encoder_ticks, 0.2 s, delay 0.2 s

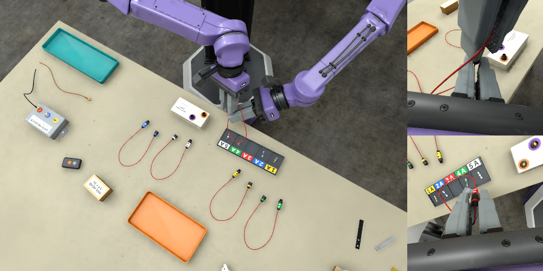R joints 115 22 66 98 -65 -82 -31, 546 -45 150, 34 -3 -94, -74 -63 -25, 16. L joints 94 34 65 90 8 -30 68, 559 -34 114, 14 -92 -38, -94 0 -34, 9. Torso joints 702. Camera 931 -84 955, -35 -4 -93, 4 100 -6
3360,2298,2800,3160,1313,1115,1696,16,3117,2439,2783,3067,2139,1709,2824,9,702

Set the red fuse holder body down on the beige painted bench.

3381,2290,2775,3162,1321,1143,1863,7,3116,2439,2783,3067,2139,1709,2824,0,702
